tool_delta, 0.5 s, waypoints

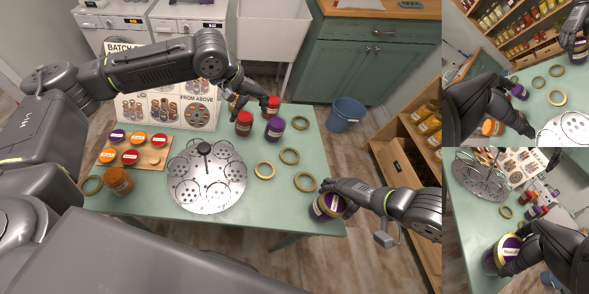R 298 491 162, 0 100 0, -47 0 88, 66, tips 13 -1 106, 18 77 106, 4 78 105, -11 73 103, -24 76 91. L 77 368 366, 2 100 -6, -92 0 -38, 81, tips 13 11 103, 18 -87 105, 3 -89 105, -11 -90 102, -24 -87 86. Base. Camera 600, 0 82 57, 100 0 0

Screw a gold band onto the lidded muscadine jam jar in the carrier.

R541559437501500428485t500540497i499479500m500482497r501493500 L524501535500576500499t500500500i501498499m500500500r500500500l500498500
